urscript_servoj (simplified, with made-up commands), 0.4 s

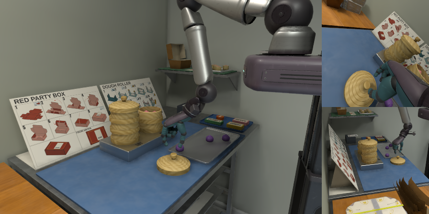R joints 23 76 7 124 -13 -53 -18, 391 -29 108, 0 0 -100, 99 11 0, 23, tips 15 20 124, 15 74 125, 6 43 74, -10 40 66, -22 39 59. Torso joints 921. Base. Camera 145 738 471, 35 -90 -26, -93 -36 1
servoj([0.4087, 1.3202, 0.1220, 2.1605, -0.2344, -0.9255, -0.3221])
rq_move(193)
set_thumb([0.015, 0.020, 0.124])
set_index([0.015, 0.074, 0.125])
set_middle([0.006, 0.043, 0.074])
set_ring([-0.010, 0.040, 0.066])
set_little([-0.022, 0.039, 0.059])
set_torso([0.921])
set_base([0.000, 0.000, 0.0000])

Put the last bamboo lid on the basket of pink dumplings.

servoj([0.4134, 1.4695, 0.1177, 2.0494, -0.2446, -0.9598, -0.3424])
set_little([-0.021, 0.039, 0.059])
